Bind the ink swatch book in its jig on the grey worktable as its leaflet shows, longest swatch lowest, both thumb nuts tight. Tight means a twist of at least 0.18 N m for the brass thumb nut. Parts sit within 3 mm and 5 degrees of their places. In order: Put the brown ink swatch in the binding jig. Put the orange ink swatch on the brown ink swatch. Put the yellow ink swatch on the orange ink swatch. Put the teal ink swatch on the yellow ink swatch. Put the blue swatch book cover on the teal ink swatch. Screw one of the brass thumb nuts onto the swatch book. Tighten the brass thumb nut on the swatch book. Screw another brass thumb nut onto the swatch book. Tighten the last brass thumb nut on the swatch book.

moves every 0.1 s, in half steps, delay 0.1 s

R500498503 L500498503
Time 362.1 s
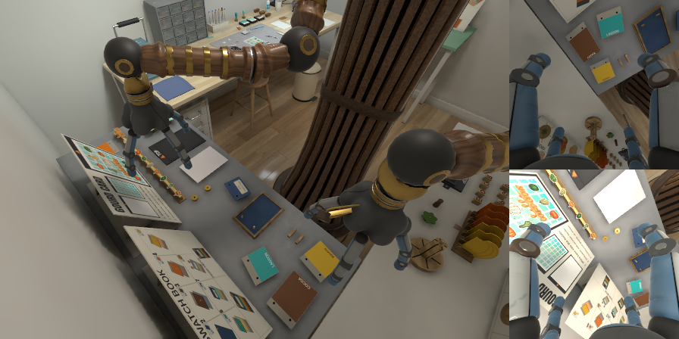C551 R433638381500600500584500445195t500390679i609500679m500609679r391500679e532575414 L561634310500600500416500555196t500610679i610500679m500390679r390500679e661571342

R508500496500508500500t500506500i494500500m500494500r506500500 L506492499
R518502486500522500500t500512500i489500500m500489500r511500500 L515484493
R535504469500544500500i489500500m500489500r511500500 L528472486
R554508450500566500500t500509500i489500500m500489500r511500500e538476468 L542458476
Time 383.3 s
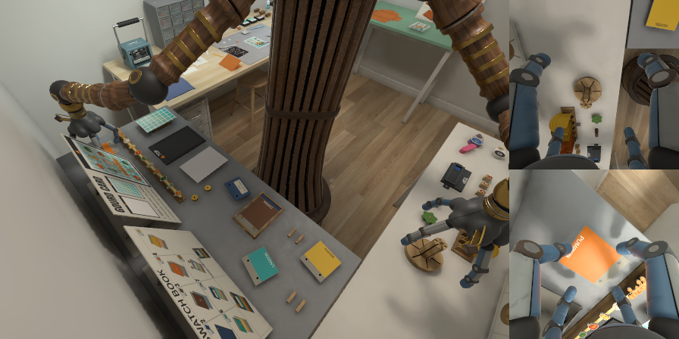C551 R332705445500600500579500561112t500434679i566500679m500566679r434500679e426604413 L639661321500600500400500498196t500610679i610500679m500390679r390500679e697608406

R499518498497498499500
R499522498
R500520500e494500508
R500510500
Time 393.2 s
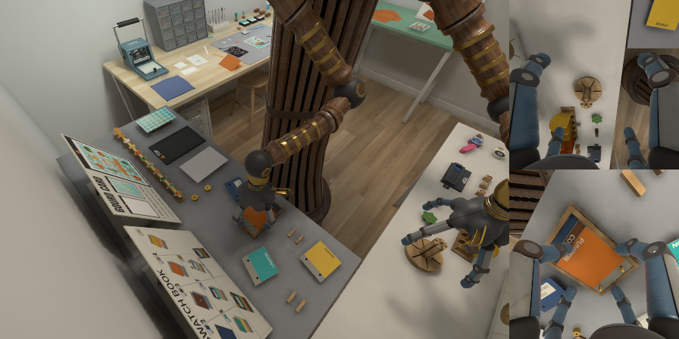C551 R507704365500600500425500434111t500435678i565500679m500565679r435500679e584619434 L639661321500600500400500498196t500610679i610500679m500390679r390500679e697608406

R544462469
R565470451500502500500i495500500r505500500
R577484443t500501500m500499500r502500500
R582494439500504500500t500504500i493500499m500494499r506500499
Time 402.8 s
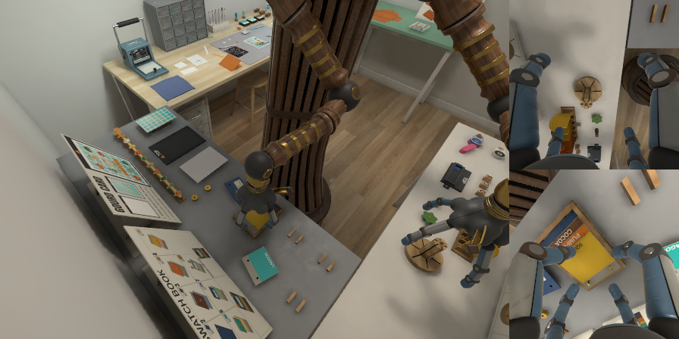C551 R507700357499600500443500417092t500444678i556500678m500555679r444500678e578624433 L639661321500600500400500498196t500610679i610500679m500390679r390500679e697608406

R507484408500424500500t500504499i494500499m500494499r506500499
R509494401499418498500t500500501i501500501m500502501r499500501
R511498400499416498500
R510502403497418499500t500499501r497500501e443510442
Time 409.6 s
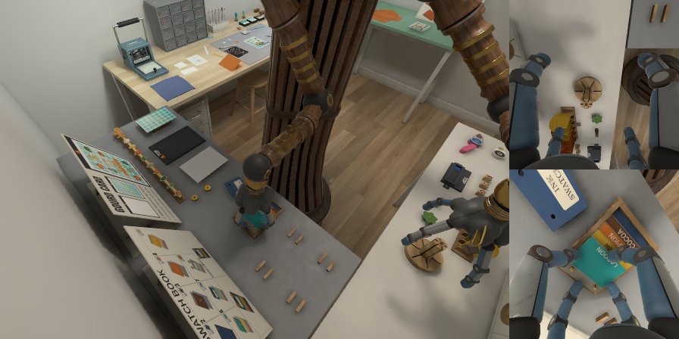C551 R506706362500600500572500430079t500452679i546500679m500550679r454500679e564639448 L639661321500600500400500498196t500610679i610500679m500390679r390500679e697608406

Rt500504498i496500498m500494498r506500498
Rt500500499i501500499m500498499r500500499
Rt500496500i506500500m500502500r494500500
Rt500494500i508500501m500504500r492500500
Rt500494500i507500501m500505500
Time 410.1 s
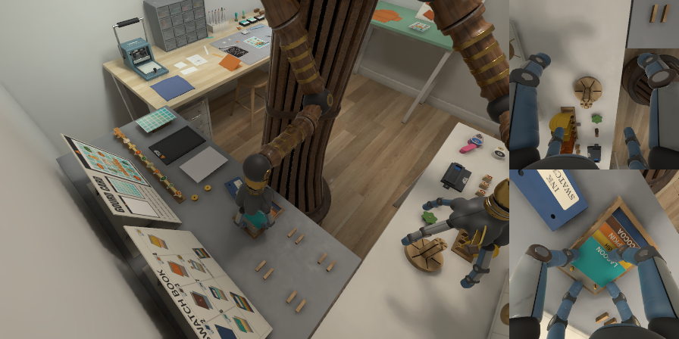C551 R506706362500600500572500430081t500450679i549500678m500550679r452500679e564639448 L639661321500600500400500498196t500610679i610500679m500390679r390500679e697608406

Rt500497500
hold
hold
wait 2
R497490503500502500500t500499500i501500500r499500500
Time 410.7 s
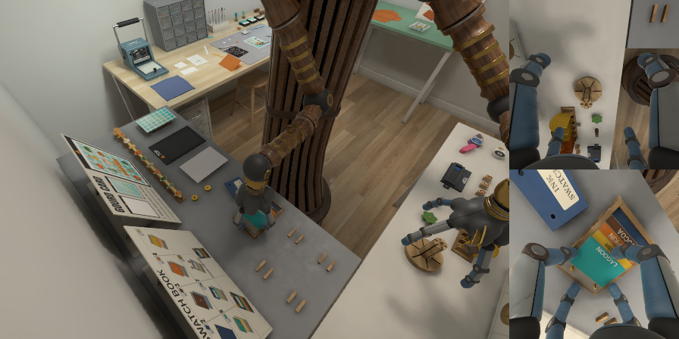C551 R506706362500600500572500430089t500446679i554500679m500555679r446500679e564639448 L639661321500600500400500498196t500610679i610500679m500390679r390500679e697608406

R494476508
R485466529499506498500
R470466558499512498500
R459474581500516500500e526486520
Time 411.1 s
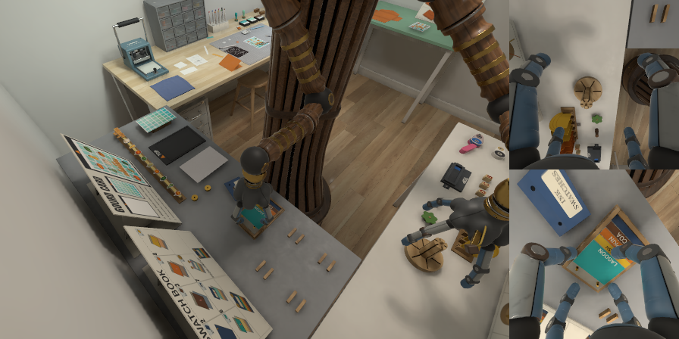C551 R502700368500600499568500426090t500445679i555500679m500555679r445500679e566638451 L639661320500600500400500498196t500610679i610500679m500390679r390500679e697608406

R453486593502518499500e546468503
R452498596502518499500e544468497
R454506591503518501500
R461512574503514501500
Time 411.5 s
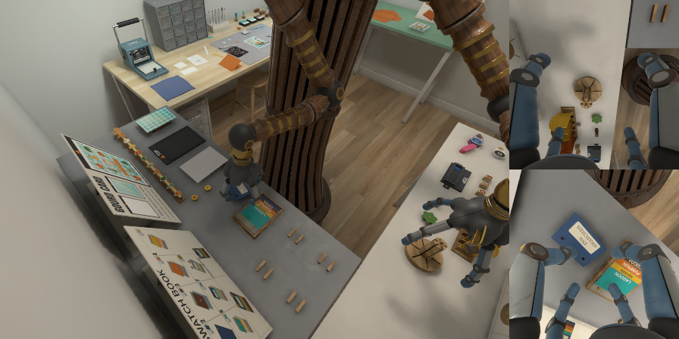C551 R494698386501600499558499419090t500445679i555500679m500555679r445500679e573633452 L640661321500600500400500498196t500610679i610500679m500390679r390500679e697608406

R471516551503510501500
R485514529
hold
R499502503
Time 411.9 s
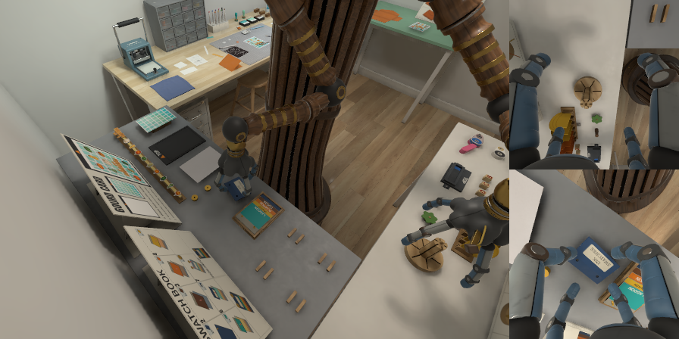C551 R489701396500600500553500415090t500445679i555500679m500555679r445500679e575632454 L639661321500600500400500498196t500610679i610500679m500390679r390500679e697608406

hold
hold
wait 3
R496500501
hold
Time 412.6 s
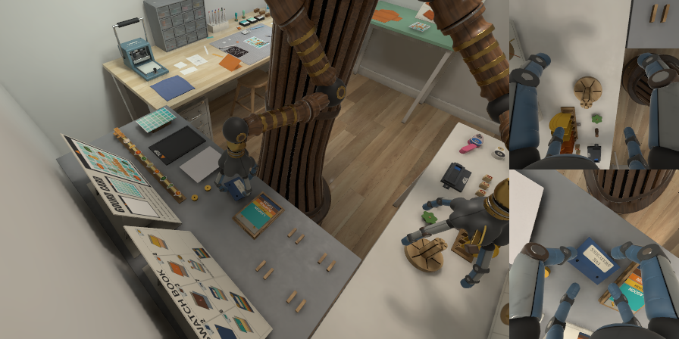C551 R489701396500600500553500416090t500445679i555500679m500555679r445500679e575632454 L639661321500600500400500498196t500610679i610500679m500390679r390500679e697608406

hold
hold
R499512503
R501524502
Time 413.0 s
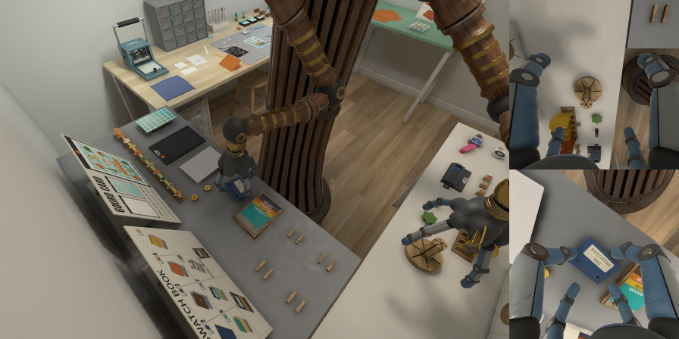C551 R489701396500600500553500416090t500445679i555500679m500555679r445500679e575632453 L639661321500600500400500498196t500610679i610500679m500390679r390500679e697608406

R500526500
R498522501
R497514503
hold
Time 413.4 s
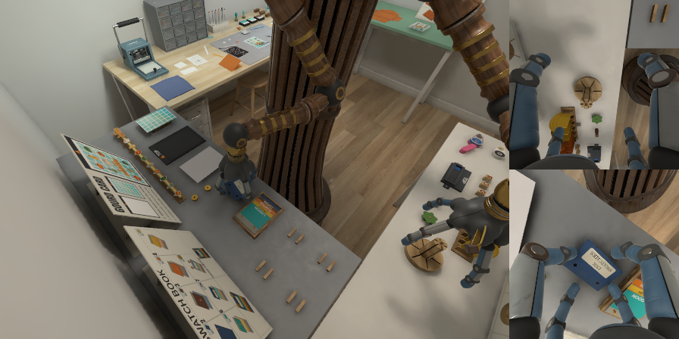C551 R489707395500600501553501416090t500445679i555500679m500555679r445500679e575632454 L639661321500600500400500498196t500610679i610500679m500390679r390500679e697608406

hold
Rt500503500i497500500m500497500r503500500
R498500501t500509500i491500500m500492500r509500500
Rt500501500i498500500m500498500r502500500
Rt500504499i493500499m500493499r507500499
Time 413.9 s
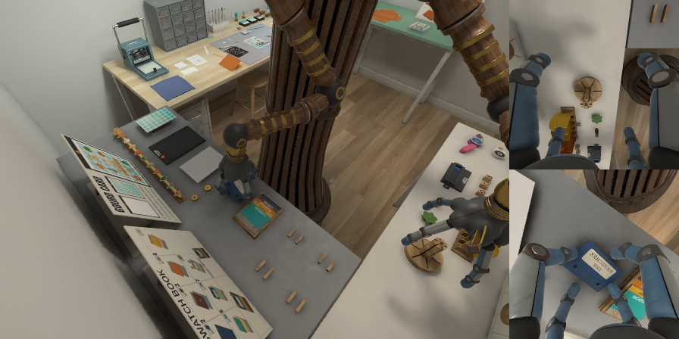C551 R489707395500600500554500416085t500448679i552500679m500552679r448500679e575632454 L639661321500600500400500498196t500610679i610500679m500390679r390500679e697608406

Rt500504499i493500498m500492498r507500498
Rt500506499
hold
hold
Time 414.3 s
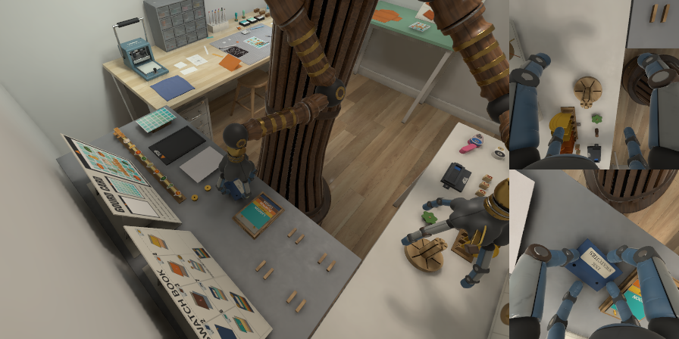C551 R489707395500600500553500416079t500450679i544500678m500549678r456500678e575632454 L639661321500600500400500498196t500610679i610500679m500390679r390500679e697608406

hold
R501486497
R507470491499498498500
R523460468499492498500
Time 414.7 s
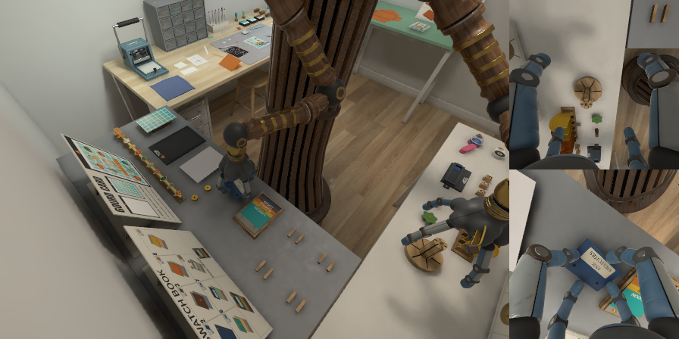C551 R489705395500600500554500416079t500450679i543500677m500549678r457500677e575632454 L639661321500600500400500498196t500610679i610500679m500390679r390500679e697608406

R540462445500486500500
R553476428500484500500
R558490420500482500500
R556502418498480501500
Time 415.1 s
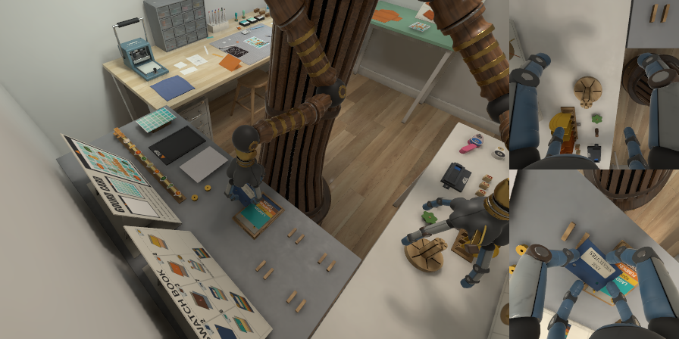C551 R499698381500600501562501422079t500450679i543500677m500549678r457500677e575632452 L639661321500600500400500498196t500610679i610500679m500390679r390500679e697608406

R550510427497482499500
R536518451497488499500
R520520474497494499500
R509512490
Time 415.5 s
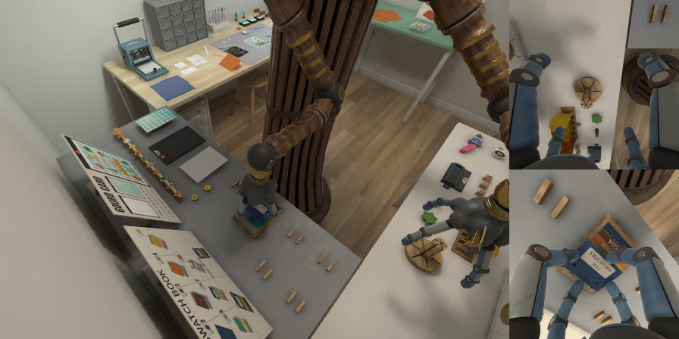C551 R509701367499600501571501429079t500450679i543500677m500549678r457500677e573633449 L639661320500600500400500498196t500610679i610500679m500390679r390500679e697608406

hold
R496500501
R496500501
hold
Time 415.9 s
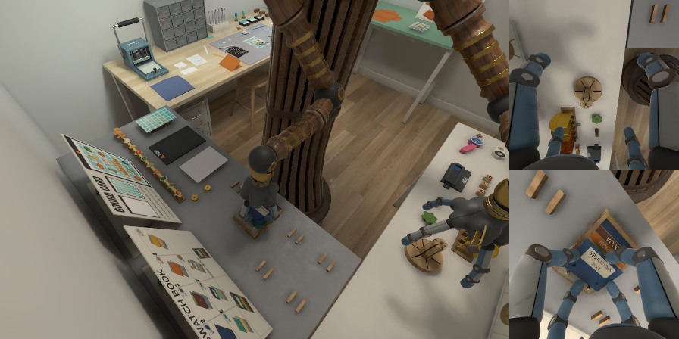C551 R510702366500600500571500430079t500450679i543500677m500549678r457500677e573633449 L639661321500600500400500498196t500610679i610500679m500390679r390500679e697608406

hold
R488498491
R480498480500498500500
R476500475
R479500476
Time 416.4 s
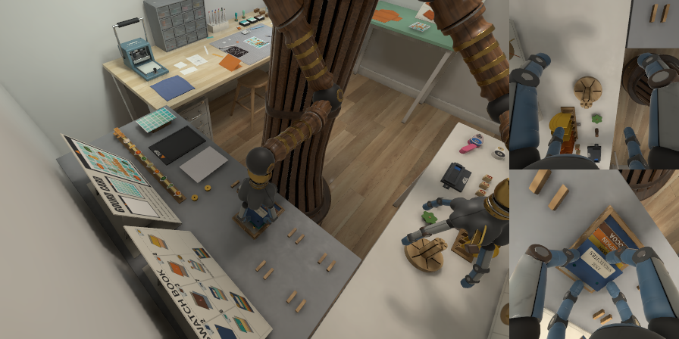C551 R507702364500600500572500430079t500450679i543500677m500549678r457500677e571634447 L640661321500600500400500498196t500610679i610500679m500390679r390500679e697608406

R485502486
R493504498
R499506503
R501510502
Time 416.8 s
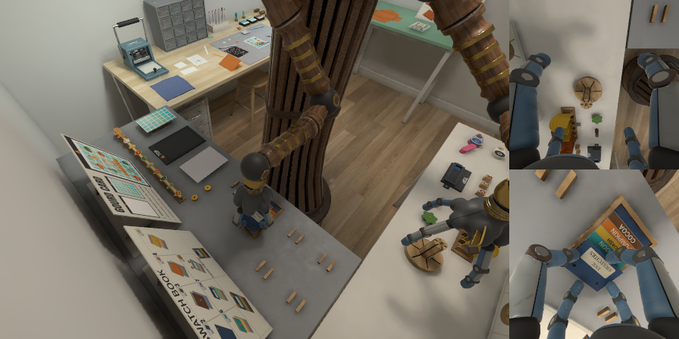C551 R504703360500600500572500430079t500450679i543500677m500549678r457500677e568635443 L639661320500600500400500498196t500610679i610500679m500390679r390500679e697608406

R500512500
R498512501
hold
hold
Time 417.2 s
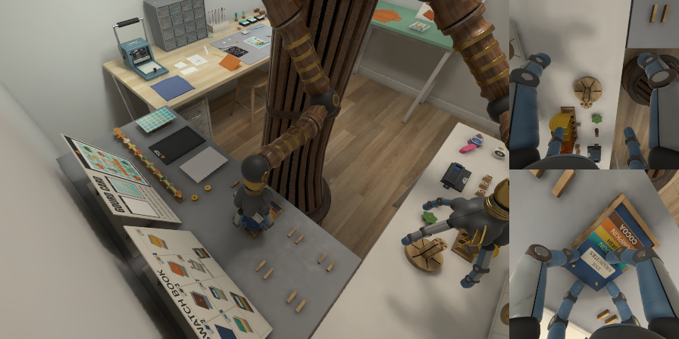C551 R505705360500600500572500430079t500450679i543500677m500549678r457500677e567636443 L639661321500600500400500498196t500610679i610500679m500390679r390500679e697608406

hold
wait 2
Rt500502499i503500500m500497499r497500500
Rt500498500i508500501m500502500r492500501
Rt500496500i511500502m500505501r489500502
